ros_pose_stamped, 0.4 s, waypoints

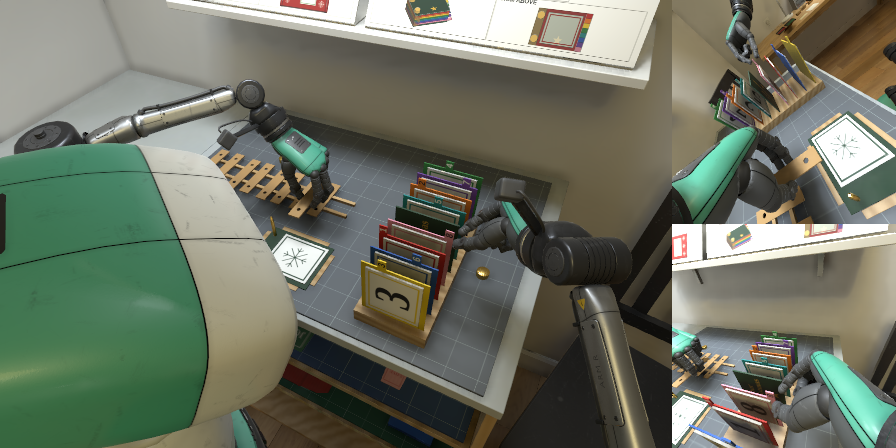R 543 33 168, -28 61 -74, 91 42 1, 4, tips 15 33 124, 16 60 125, 6 44 74, -10 40 66, -21 39 60. L 454 338 87, 1 0 -100, -43 90 0, 20, tips 15 -29 124, 24 -63 125, 6 -63 125, -10 -40 58, -21 -40 53. Base. Camera 142 -237 667, 38 59 -71, 81 -59 -6
right_pose: {position: {x: 0.5434, y: 0.0330, z: 0.1675}, orientation: {x: -0.500, y: -0.788, z: -0.198, w: 0.300}}
right_gripper: {position: 0.0037}
right_thumb: {thumb_x: 0.0150, thumb_y: 0.0333, thumb_z: 0.1242}
right_index: {index_x: 0.0157, index_y: 0.0604, index_z: 0.1252}
right_middle: {middle_x: 0.0062, middle_y: 0.0436, middle_z: 0.0740}
right_ring: {ring_x: -0.0100, ring_y: 0.0405, ring_z: 0.0663}
right_little: {little_x: -0.0214, little_y: 0.0391, little_z: 0.0599}
left_pose: {position: {x: 0.4542, y: 0.3380, z: 0.0866}, orientation: {x: -0.220, y: 0.975, z: 0.000, w: 0.006}}
left_gripper: {position: 0.0196}
left_thumb: {thumb_x: 0.0151, thumb_y: -0.0286, thumb_z: 0.1242}
left_index: {index_x: 0.0237, index_y: -0.0632, index_z: 0.1253}
left_middle: {middle_x: 0.0063, middle_y: -0.0632, middle_z: 0.1248}
left_ring: {ring_x: -0.0095, ring_y: -0.0403, ring_z: 0.0582}
left_little: {little_x: -0.0213, little_y: -0.0403, little_z: 0.0529}
base: {forward: 0.0000, left: 0.0000, turn_left: 0.000}

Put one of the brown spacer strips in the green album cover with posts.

right_pose: {position: {x: 0.5435, y: 0.0329, z: 0.1674}, orientation: {x: -0.500, y: -0.788, z: -0.198, w: 0.300}}
right_gripper: {position: 0.0040}
right_thumb: {thumb_x: 0.0148, thumb_y: 0.0331, thumb_z: 0.1242}
right_index: {index_x: 0.0155, index_y: 0.0609, index_z: 0.1252}
right_middle: {middle_x: 0.0061, middle_y: 0.0429, middle_z: 0.0735}
right_ring: {ring_x: -0.0101, ring_y: 0.0405, ring_z: 0.0665}
right_little: {little_x: -0.0210, little_y: 0.0389, little_z: 0.0601}
left_pose: {position: {x: 0.3669, y: 0.3464, z: 0.0885}, orientation: {x: -0.219, y: 0.976, z: -0.001, w: 0.002}}
left_gripper: {position: 0.0048}
left_thumb: {thumb_x: 0.0164, thumb_y: -0.0397, thumb_z: 0.1215}
left_index: {index_x: 0.0229, index_y: -0.0573, index_z: 0.1238}
left_middle: {middle_x: 0.0060, middle_y: -0.0585, middle_z: 0.1233}
left_ring: {ring_x: -0.0101, ring_y: -0.0412, ring_z: 0.0569}
left_little: {little_x: -0.0212, little_y: -0.0411, little_z: 0.0515}
base: {forward: 0.0001, left: -0.0001, turn_left: 0.000}
